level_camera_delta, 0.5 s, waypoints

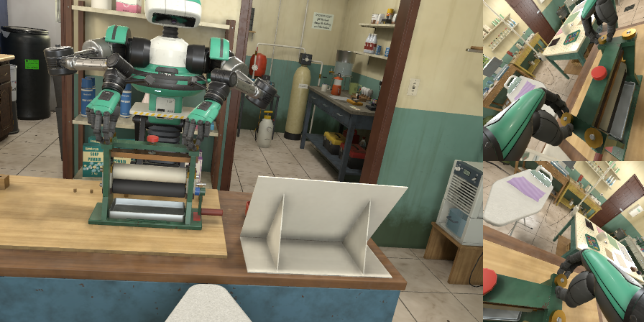R -346 354 1149, 0 100 -1, -15 -1 -99, 20, tips 14 29 124, 24 63 125, 6 64 124, -10 41 57, -21 40 52. L -96 352 1179, 1 100 0, 48 -1 88, 19, tips 18 -30 124, 23 -65 125, 6 -62 125, -10 -40 59, -21 -40 53. Base. Camera 630, 4 31 95, 99 -12 0

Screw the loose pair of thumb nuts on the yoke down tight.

R499498499499583500501t500499500i499500500m500501500r500500500l500500500 L500500499499583501501t500501500i500499500m500500500r500500500l500500500 B500500500
